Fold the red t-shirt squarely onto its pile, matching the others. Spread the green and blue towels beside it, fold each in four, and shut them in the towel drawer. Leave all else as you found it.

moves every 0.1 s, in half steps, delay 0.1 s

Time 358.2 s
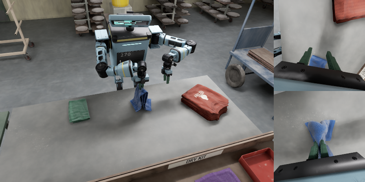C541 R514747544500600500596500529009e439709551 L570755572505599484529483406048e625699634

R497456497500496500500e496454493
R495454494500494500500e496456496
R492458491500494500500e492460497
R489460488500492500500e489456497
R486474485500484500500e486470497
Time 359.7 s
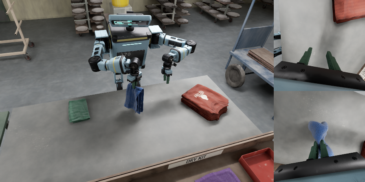C541 R498734525500600500565500576009e427695549 L570754572505599484529483406048e625699634

R470500465499474501500
R473500465499474501500
R473498465500474500500
R473500468500472500500
R473500468499472501500
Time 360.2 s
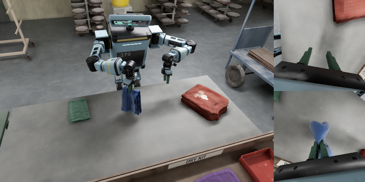C541 R491734517500600500547500588009e423695549 L570754572505599484529483406048e625699634

R474500469499472501500
R474500469500472500500
R474500469500472500500
R474500469499472501500
R474500469499472501500
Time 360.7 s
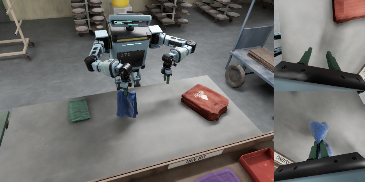C541 R484734509500600500522500597008e420694549 L570754572505599484529483406048e625699634

R475500471500472500500
R477502470500472500500
R477502470499472501500
R475502471499472501500e494490500
R475500471500472500500
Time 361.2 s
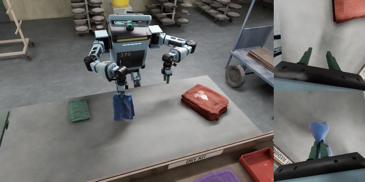C541 R476734500500600500494500600008e419693549 L570755572505599484529483406048e625699634

R474500469500472500500
R475500471499472499500
R478502474499476501500
R482502478499480501500
R489502486500484500500 L500500500
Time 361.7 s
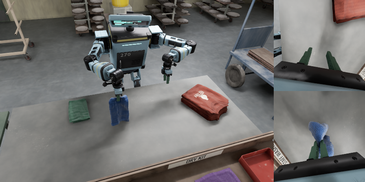C541 R471734493500600500472500596008e420693549 L570754572505599484529483406048e625700634

R492500491500490500500
R496500496
hold
hold
hold
